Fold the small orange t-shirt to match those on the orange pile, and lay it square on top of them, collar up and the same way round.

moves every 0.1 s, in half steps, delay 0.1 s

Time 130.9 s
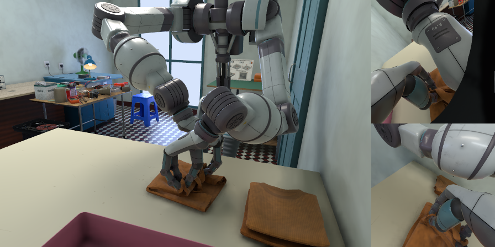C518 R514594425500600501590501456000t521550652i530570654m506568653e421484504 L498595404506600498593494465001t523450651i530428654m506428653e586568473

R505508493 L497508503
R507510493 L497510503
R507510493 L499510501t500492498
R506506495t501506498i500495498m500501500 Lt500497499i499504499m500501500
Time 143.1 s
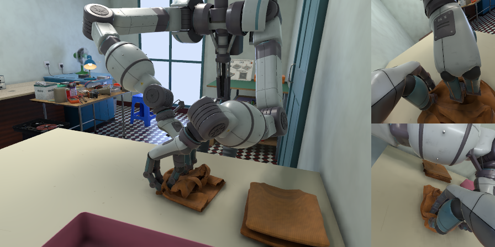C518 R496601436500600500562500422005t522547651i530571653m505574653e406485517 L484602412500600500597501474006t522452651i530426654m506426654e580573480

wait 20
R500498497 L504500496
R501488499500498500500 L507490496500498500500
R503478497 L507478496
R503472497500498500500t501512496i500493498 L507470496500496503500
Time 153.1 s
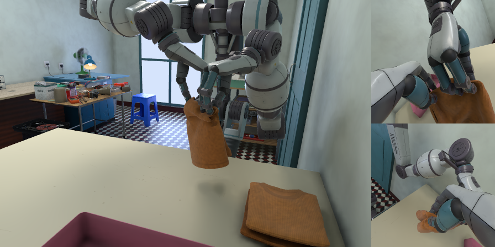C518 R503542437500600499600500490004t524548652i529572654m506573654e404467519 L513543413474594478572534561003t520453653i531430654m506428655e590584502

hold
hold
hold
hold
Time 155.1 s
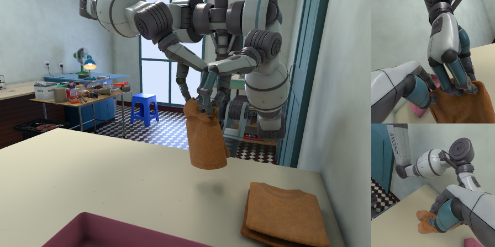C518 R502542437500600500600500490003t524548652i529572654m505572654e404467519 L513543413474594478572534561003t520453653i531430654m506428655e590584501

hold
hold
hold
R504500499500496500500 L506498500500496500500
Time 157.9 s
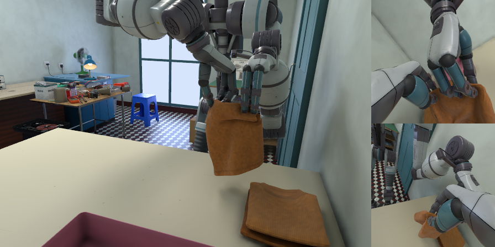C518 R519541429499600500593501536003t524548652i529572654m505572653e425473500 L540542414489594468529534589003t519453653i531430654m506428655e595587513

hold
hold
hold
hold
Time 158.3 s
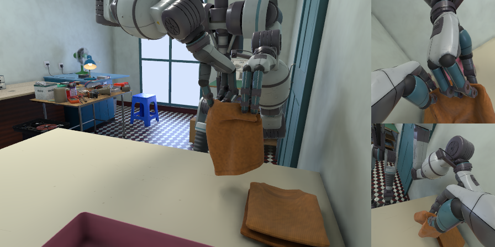C518 R519541429499600500593501536003t524548652i529572654m505572653e425473500 L540542414489594468529534589003t519453653i531430654m506428655e595587513

hold
hold
hold
hold
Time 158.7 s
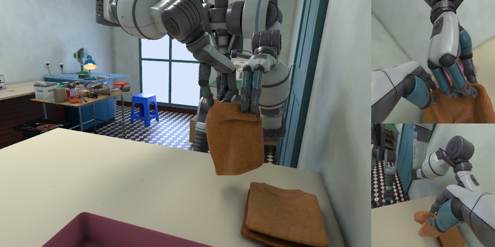C518 R519541429499600500593501536003t524548652i529572654m505572653e425473500 L540542414489594468529534589003t519453653i531430654m506428655e595587513

hold
hold
hold
hold
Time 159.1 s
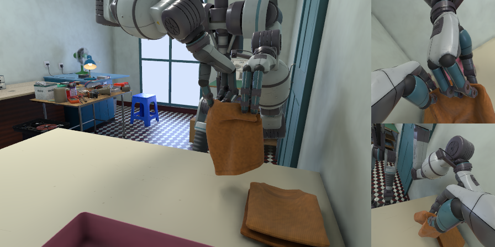C518 R519541429499600500593501536003t524548652i529572654m505572653e425473500 L540542414489594468529534589003t519453653i531430654m506428655e595587513

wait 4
B503499507
B508497522
B515496540
R499502496 B522494555
L500504494 B526493565
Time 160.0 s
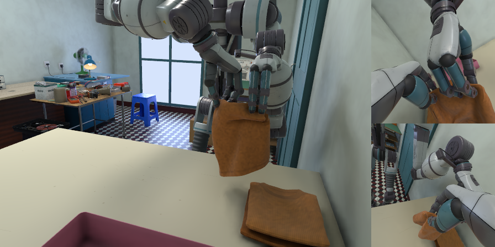C518 R525541427500600500591501541003t524548652i529572654m505572653e427474492 L547542412491594467524535591003t519453653i531430654m506428655e596587515

B528493570
B527493569
L501498501500498500500 B524494562
B519495550
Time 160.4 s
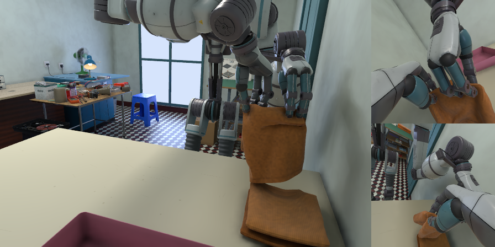C518 R545541417500600500582500557003t524548652i529572654m505572653e438473464 L570542407497594466507534594003t519453653i531430654m506428655e599587518

B512496533
B505498515
hold
hold
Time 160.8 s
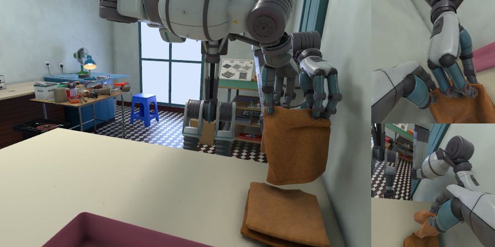C518 R558542414499600500575501566003t524548652i529572654m505572653e446473449 L583542407501594466496534594003t519453653i531430654m506428655e600587520

hold
hold
hold
hold
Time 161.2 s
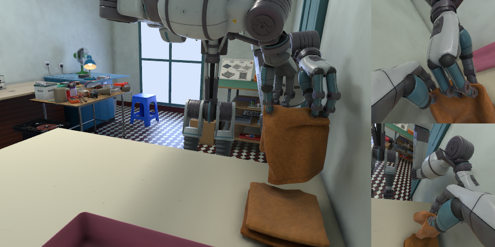C518 R557541415500600500576501565003t524548652i529572654m505572653e446473450 L583542408501594466496534594003t519453653i531430654m506428655e600587520

hold
hold
hold
hold
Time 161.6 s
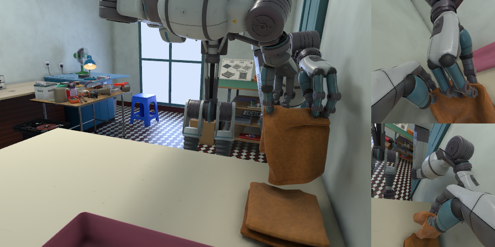C518 R557541415500600500576501565003t524548652i529572654m505572653e446473450 L583542408501594466496534594003t519453653i531430654m506428655e600587520

hold
hold
hold
hold
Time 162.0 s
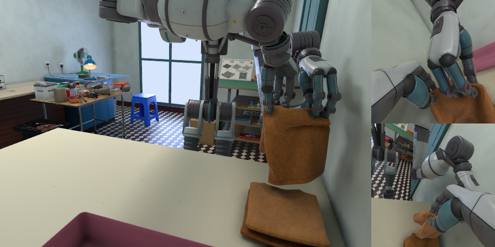C518 R557541415500600500576501565003t524548652i529572654m505572653e446473450 L583542408501594466496534594003t519453653i531430654m506428655e600587520

hold
hold
hold
hold
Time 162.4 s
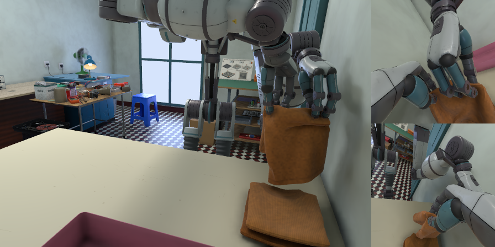C518 R557541415500600500576501565003t524548652i529572654m505572653e446473450 L583542408501594466496534594003t519453653i531430654m506428655e600587520

hold
hold
hold
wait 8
R494500505 L496500504e513498502
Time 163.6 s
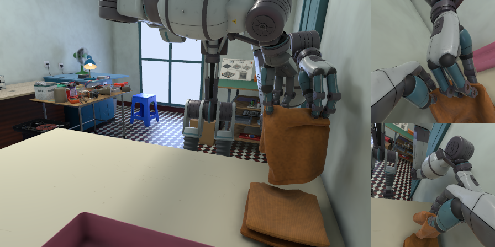C518 R557541415500600500576501565003t524548652i529572654m505572653e446473450 L583542408501594466496534594003t519453653i531430654m506428655e600587520

R490500509500502500500 L490500506500502500500e525496501
R485500513 L485500510e531494502
R484500512 L482500510503502500500e528494502
R484500512501502499500 L484500509503504500500e518494500
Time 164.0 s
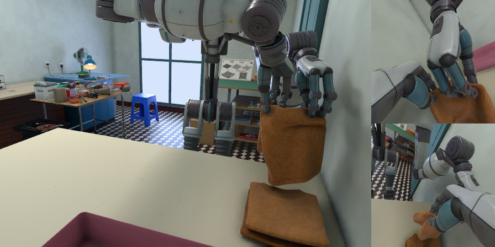C518 R555541417499600500576501565003t524548652i529572654m505572653e443473450 L581542409501594466497534594003t519453653i531430654m506428655e604587521

R487500509 L485500508
R490508509 L488508508
R491506505500502500500 L490506504500502500500
R491510502 L493510501
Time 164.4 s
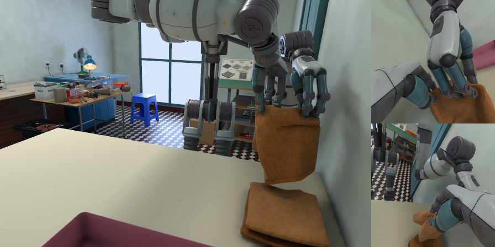C518 R553542419500600500577500564003t524548652i529572654m505572653e439474452 L578543411500594467499533594003t519453653i531430654m506428655e606586521

R492518500 L493518498
R493520495 L493520495
R495516488499500501500 L495516488
R497512479497500503500 L497512479
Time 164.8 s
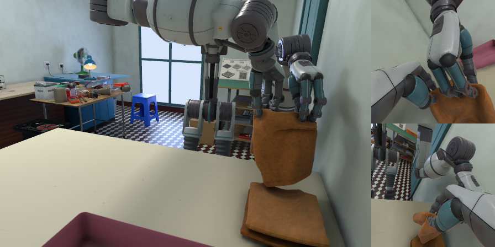C518 R551545418500600500577500563003t524548652i529572654m505572653e438475452 L576546410500594467500533594003t519453653i531430654m506428655e606587524

R500512473498500504500 L499512472497500500500
R502512469498500504500e523496493 L502512469
R503514470497500503500 L502514469
R502512472496500504500 L502512472
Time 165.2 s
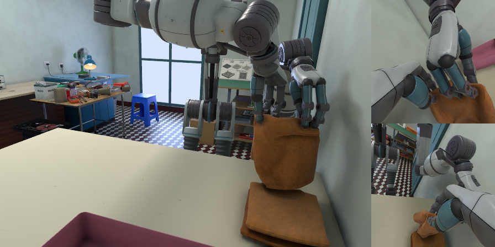C518 R551548413498600499577503563003t524548652i529572654m505572653e441476451 L576549404500594466500534594003t519453653i531430654m506428655e605587523

R500514476 L499514474
R500514476497500503500 L500514476
R500516476497500503500 L500514476
R500516476497500503500 L501516477
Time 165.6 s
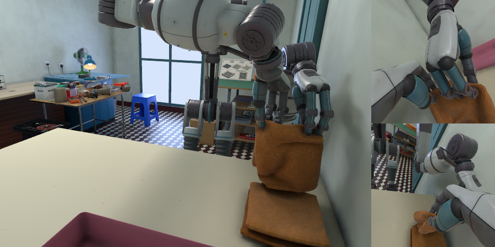C518 R551550408496600497577505563003t524548652i529572654m505572653e445477450 L576552399500594466500534594003t519453653i531430654m506428655e604586521

R501516477497500503500 L501516477
R501514480497500503500 L501516480
R501512483e516498497 L500512482
R500512484499500501500 L500512484
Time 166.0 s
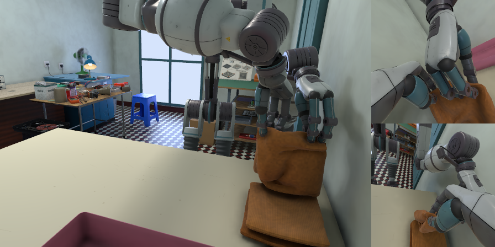C518 R551554403494600495577508563003t524548652i529572654m505572653e448479450 L576555395500594466500534594003t519453653i531430654m506428655e604586520

R501510486499500501500 L499510487
R502508493
L500502497
R500500500
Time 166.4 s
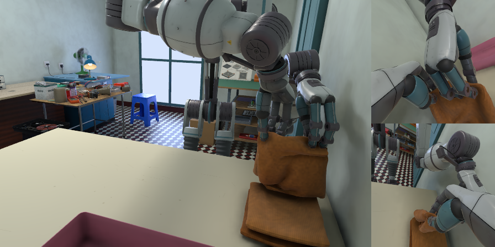C518 R551555401493600495577508563003t524548652i529572654m505572653e451479449 L576557392500594466500534594003t519453653i531430654m506428655e604586519

hold
hold
hold
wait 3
R499504496499500501500 L499504496
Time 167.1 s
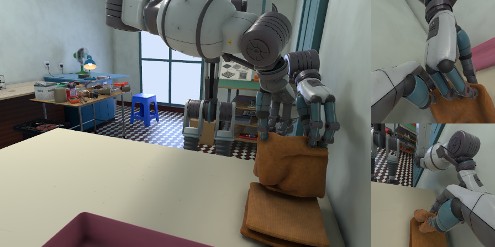C518 R551556401493600495577509563003t524548652i529572654m505572653e451479449 L576556392500594466500534594003t519453653i531430654m506428655e604586519

R496508490 L499510490
R498514486499500501500 L498514486
R495516483497500503500 L498514483
R495518483 L496516480
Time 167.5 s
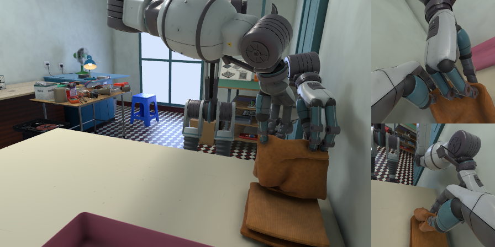C518 R551557399493600494577510563003t524548652i529572654m505572653e451480449 L576558390500594466500534594003t519453653i531430654m506428655e603586519

R496518480497498503500 L496520480
R494522478498498504500 L494522478
R494524476e520506496 L494524476
R493526474497500503500e519506497 L495524473501502499500
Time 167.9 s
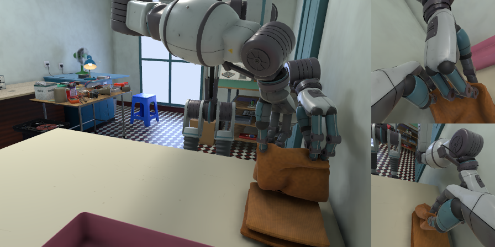C518 R550562394490599492576512563003t524548652i529572654m505572653e455482449 L575563386500594466500534594003t519453653i531430654m506428655e602586518

R493528471e520512498 L493528471
R493528471497498503500 L493526471503502500500
R493532474497498503500 L492532473
R493534477497498503500 L493532474503500500500
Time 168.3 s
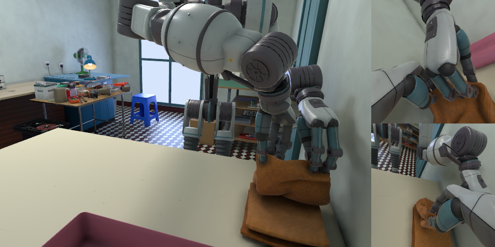C518 R548567389489599491576514564003t524548652i529572654m505572653e459484448 L573568380500595468501532595003t519453653i531430654m506428655e601585515

R492528475497498503500 L493528474
R493528477 L492528475503500500500
R494528478499500501500 L493528477
R496526480e517534504 L494526481
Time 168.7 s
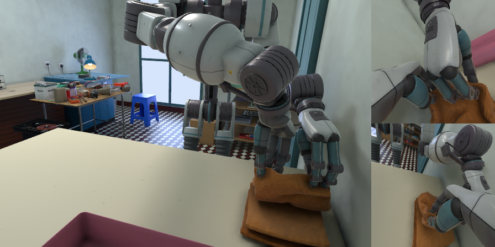C518 R547574384488599490575516564003t524548652i529572654m505572653e464488448 L572574375500595470501530595003t519453653i531430654m506428655e600585513

R495524483497500503500e515540505 L495524483501500501500
R495524486e515538505 L495522486503500500500
R495520486e514524504 L495520486
R495518488 L497518487
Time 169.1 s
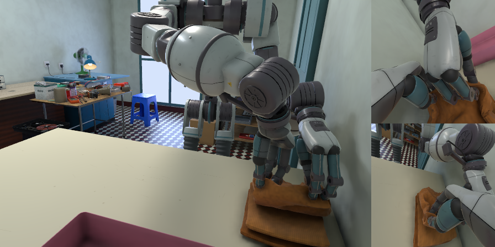C518 R546578380487599489575517564003t524548652i529572654m505572653e467496449 L571579372500596471501529596003t519453653i531430654m506428655e598585511

R496516490 L496516490
L499506493500500500500
hold
hold
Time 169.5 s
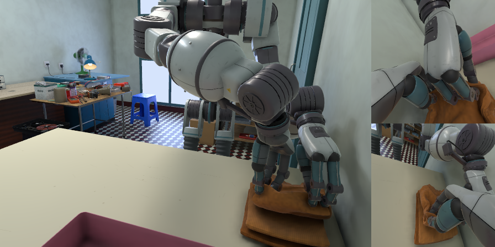C518 R545581378487598489575517564003t524548652i529572654m505572653e470498449 L570582370500596472501528596003t519453653i531430654m506428655e598585510

R500502500
hold
L499502499
R496504496 L496506496503500500500
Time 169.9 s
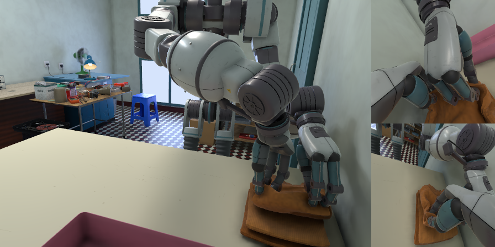C518 R545581378487598488575518564003t524548652i529572654m505572653e470498449 L570582370500596472501528596003t519453653i531430654m506428655e598585510

R494510490 L494510490503502500500
R491516484 L491514484503502500500
R490518482500498500500 L490518482503502500500
R491516481 L490518482
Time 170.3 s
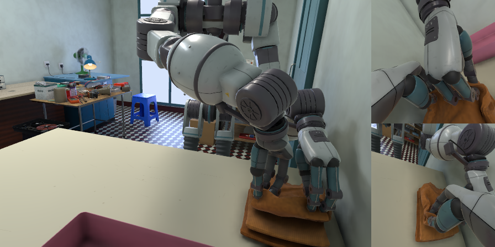C518 R544583376487598489575517564003t524548652i529572654m505572653e472499449 L569584368500596474502526596003t519453653i531430654m506428655e597584508

R492516485 L491516484503502500500
R494516487500498503500 L494516487504502502500
R494518490 L496516490506502500500
R498516494500498500500 L496516493
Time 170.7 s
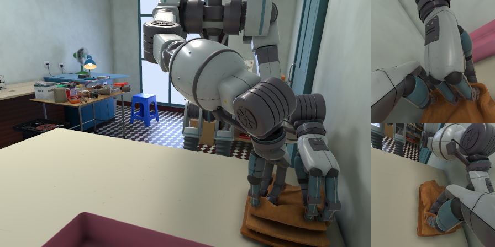C518 R542587373487598489574518565003t524548652i529572654m505572653e477501450 L567588365499597476503524597003t519453653i531430654m506428655e596583505

R496516496500498500500 L496514493503502500500
R496510496 L496510496503502500500
R499508496499498501500 L499508496503502500500
hold
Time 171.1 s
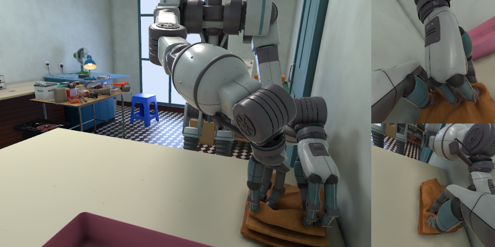C518 R542589372487598489573517566003t524548652i529572654m505572653e481503450 L567590364499598479505521598003t519453653i531430654m506428655e596583504

hold
R497504497i500490497
L499506499
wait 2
R497500497t499515495 L500500497
R497494497 L500496497
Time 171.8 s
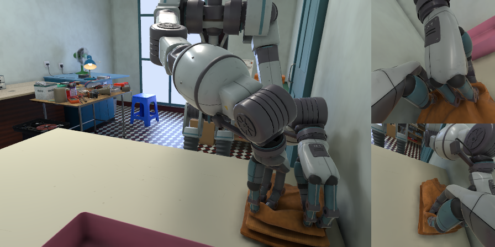C518 R542589372487598488573518566003t524548652i530572654m506572653e482503451 L567590364499598479505521598003t519453653i531430654m506428655e596583503

R499490499500500500500 L500492500
R500488500 L501490501
R501490501i500489496 L503492503
R501494504 L504494504
